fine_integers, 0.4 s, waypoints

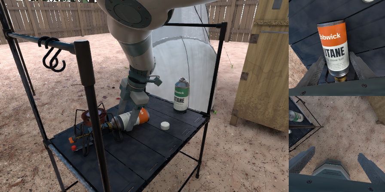R 718 14 447, 0 0 -100, 0 -100 0, 128. L 698 605 40, 16 30 -94, -85 -45 -28, 74. Camera 125 553 429, 90 -5 -44, -6 -100 -2
71787,1439,44727,31396,18,-34,12800,69836,60469,4013,-24212,14069,193,7444

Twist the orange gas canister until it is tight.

71815,1401,44700,31407,11,-11,12800,69725,60225,3946,-22758,12868,-1454,7444
